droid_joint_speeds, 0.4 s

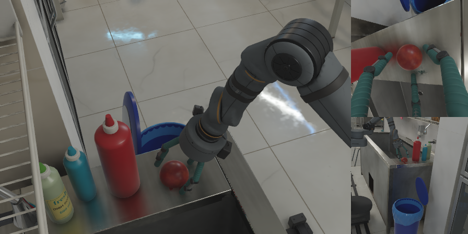R joints -26 80 42 113 78 10 107, 506 -277 928, 35 -22 -91, -84 -50 -20, 96. Torso joints 829. Base. Camera 679 365 1845, -18 -66 -73, -95 32 -5

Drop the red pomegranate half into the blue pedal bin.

[0.02, -0.01, 0.00, 0.00, -0.01, 0.01, 0.00, 0.60, 0.000, 0.000, 0.000, 0.000]
